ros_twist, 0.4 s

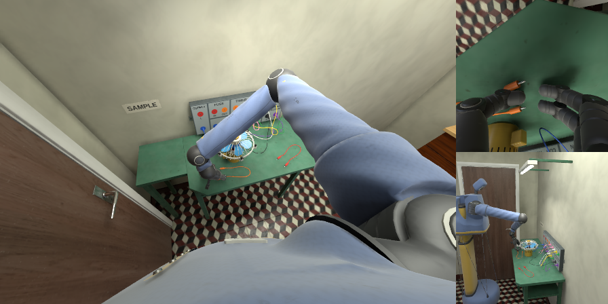R 596 -33 15, 40 -11 -91, 47 88 10, 21, tips 0 -23 159, 15 21 160, -15 22 161. Base. Head -12 53. Camera 130 -20 854, 59 -13 -80, -22 -98 0

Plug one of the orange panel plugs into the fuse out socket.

twist: {linear: {x: -0.003, y: 0.058, z: 0.000}, angular: {x: 0.00, y: 0.00, z: 0.00}}
gripper: {position: 0.021}
thumb: {thumb_x: 0.000, thumb_y: 0.000, thumb_z: 0.000}
index: {index_x: 0.000, index_y: 0.000, index_z: 0.000}
middle: {middle_x: 0.000, middle_y: 0.000, middle_z: 0.000}
cmd_vel: {linear: {x: 0.000, y: 0.000}, angular: {z: 0.000}}
head: {pan: 0.00, tilt: 0.00}
